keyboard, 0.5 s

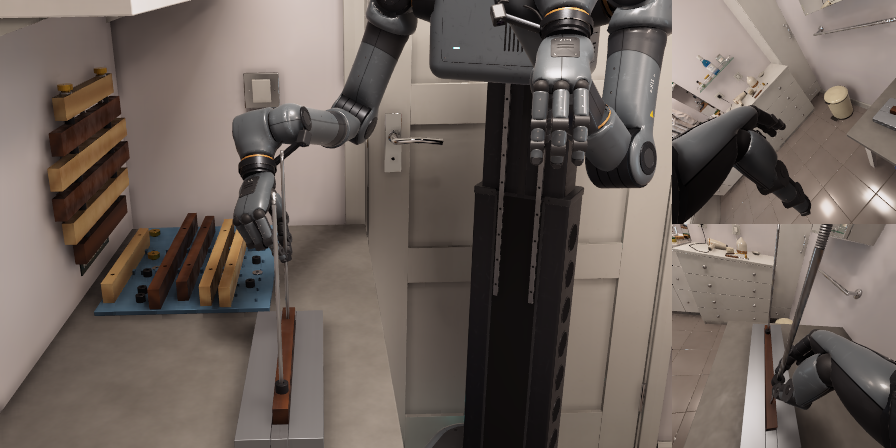R -98 448 1149, 39 91 -12, -42 6 -91, 4, tips 17 32 124, 25 61 125, 6 44 67, -13 42 60. L 264 218 918, 0 100 0, 23 0 97, 96, tips 17 13 122, 29 -106 123, 6 -107 125, -18 -107 121. Camera 627, -1 33 94, 100 2 0

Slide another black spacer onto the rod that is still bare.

R> a1 f93 x4 thumb -1 -5 2 index 1 6 2
